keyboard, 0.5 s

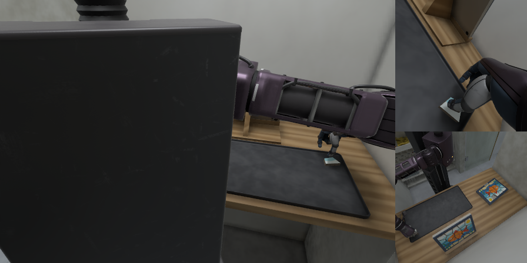R 432 434 633, -1 100 3, -14 -3 99, 26, tips 13 12 105, 12 66 106, 5 36 62, -8 33 55, -18 33 50. Base. Camera 1307, 0 50 87, 100 0 0

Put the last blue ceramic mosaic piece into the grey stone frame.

> d17 f15 s7
